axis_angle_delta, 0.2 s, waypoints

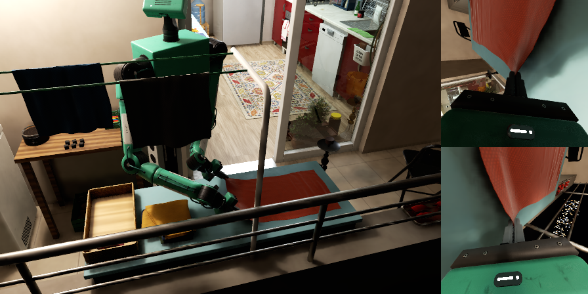R 649 -76 865, 43 63 -65, 17 65 74, 2. L 404 45 862, 33 68 -65, -29 -58 -76, 2. Base. Camera 1400 -867 2013, -61 54 -58, 66 75 1

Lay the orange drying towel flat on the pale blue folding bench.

right position: -0.7 -1.2 -1.4; rotation: -0.93 0.36 0.00 1.0; gripper: 0.0
left position: -0.5 -1.2 -1.4; rotation: -0.93 0.36 0.00 1.0; gripper: 0.0
base: 0.0 0.0 0.0
